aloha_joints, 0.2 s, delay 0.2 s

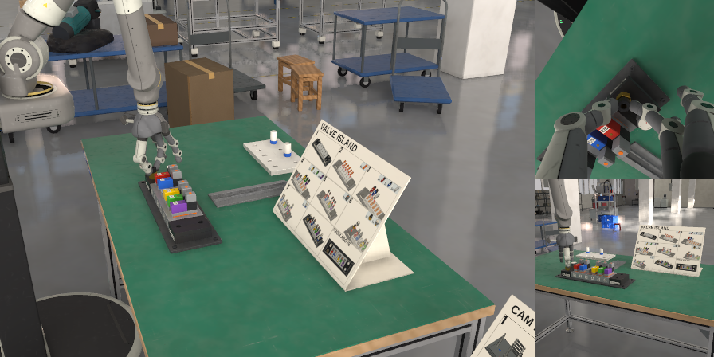R joints 19 31 -4 141 12 10 -75, 360 -129 83, 0 0 -100, 82 57 0, 16, tips 0 -22 175, 30 94 177, 0 17 177, -30 94 176. Torso joints 867. Base. Camera -108 -1741 809, 43 80 -42, 88 -47 0
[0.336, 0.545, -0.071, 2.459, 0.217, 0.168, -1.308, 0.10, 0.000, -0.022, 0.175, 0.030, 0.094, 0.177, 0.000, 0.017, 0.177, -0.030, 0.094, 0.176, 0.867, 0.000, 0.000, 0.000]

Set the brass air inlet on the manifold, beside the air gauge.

[0.280, 0.548, -0.127, 2.458, 0.401, 0.180, -1.054, 0.02, 0.000, -0.023, 0.175, 0.030, 0.095, 0.176, 0.000, 0.018, 0.177, -0.030, 0.095, 0.176, 0.867, 0.000, 0.000, 0.000]
